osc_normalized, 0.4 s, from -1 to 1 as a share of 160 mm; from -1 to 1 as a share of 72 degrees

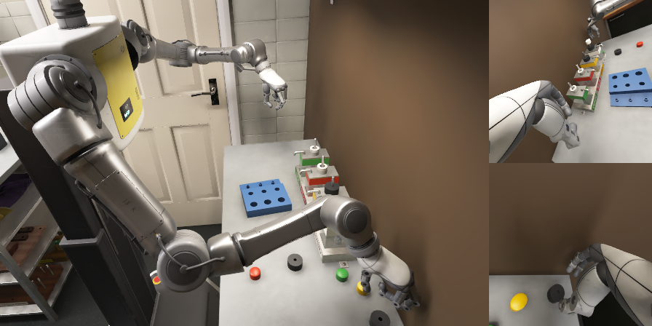R 716 -379 958, -1 0 -100, 83 -56 -1, 54, tips 13 15 134, 26 86 135, 6 86 135, -11 43 71. L 551 344 1099, 0 0 -100, -71 71 -1, 6, tips 17 -34 123, 18 -67 124, 7 -46 80, -11 -43 71. Base. Camera 431 -769 1615, -1 82 -57, 100 -3 -7

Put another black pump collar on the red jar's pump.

[0.008, -0.071, -0.270, 0.006, -0.002, 0.051, -0.04, 0.000, 0.000, 0.000, 0.000, 0.000, 0.000, 0.000, 0.000, 0.000, 0.000, 0.000, 0.000, -0.001, -0.002, 0.001, 0.000, 0.000, 0.000, 0.89, 0.000, 0.000, 0.000, 0.000, 0.000, 0.000, 0.000, 0.000, 0.000, 0.000, 0.000, 0.000, 0.000, 0.000, 0.000]
